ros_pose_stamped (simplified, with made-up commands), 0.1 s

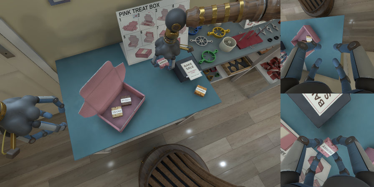R 621 -383 84, 1 0 -100, 26 97 0, 50, tips 0 -34 179, 36 0 179, 0 36 179, -33 0 179. L 689 200 217, -15 -27 -95, -33 92 -21, 63, tips 0 41 179, 41 0 179, 0 -42 179, -42 0 179. Base. Camera 388 53 763, 26 -28 -93, -71 -71 2
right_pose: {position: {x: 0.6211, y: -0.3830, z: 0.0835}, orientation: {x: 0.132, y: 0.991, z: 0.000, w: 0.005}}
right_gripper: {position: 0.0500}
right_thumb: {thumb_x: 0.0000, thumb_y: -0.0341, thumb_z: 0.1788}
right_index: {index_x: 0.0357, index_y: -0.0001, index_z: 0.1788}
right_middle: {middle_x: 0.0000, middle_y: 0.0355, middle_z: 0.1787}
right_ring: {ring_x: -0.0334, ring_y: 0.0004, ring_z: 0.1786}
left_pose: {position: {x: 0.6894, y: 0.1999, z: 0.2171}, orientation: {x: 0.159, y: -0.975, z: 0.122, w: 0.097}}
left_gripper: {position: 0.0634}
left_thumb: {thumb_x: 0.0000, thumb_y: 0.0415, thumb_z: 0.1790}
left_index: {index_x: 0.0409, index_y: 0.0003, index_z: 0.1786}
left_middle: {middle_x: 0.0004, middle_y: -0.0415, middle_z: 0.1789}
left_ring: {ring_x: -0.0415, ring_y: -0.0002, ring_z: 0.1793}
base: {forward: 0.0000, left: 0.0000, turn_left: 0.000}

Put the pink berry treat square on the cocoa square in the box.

right_pose: {position: {x: 0.6173, y: -0.3485, z: 0.1106}, orientation: {x: 0.154, y: 0.988, z: 0.003, w: 0.008}}
right_gripper: {position: 0.0355}
right_thumb: {thumb_x: 0.0000, thumb_y: -0.0265, thumb_z: 0.1758}
right_index: {index_x: 0.0236, index_y: -0.0001, index_z: 0.1741}
right_middle: {middle_x: -0.0001, middle_y: 0.0239, middle_z: 0.1740}
right_ring: {ring_x: -0.0223, ring_y: 0.0003, ring_z: 0.1741}
left_pose: {position: {x: 0.6895, y: 0.2001, z: 0.2169}, orientation: {x: 0.159, y: -0.975, z: 0.122, w: 0.097}}
left_gripper: {position: 0.0635}
left_index: {index_x: 0.0412, index_y: 0.0005, index_z: 0.1786}
left_middle: {middle_x: 0.0004, middle_y: -0.0417, middle_z: 0.1788}
left_ring: {ring_x: -0.0417, ring_y: -0.0002, ring_z: 0.1793}
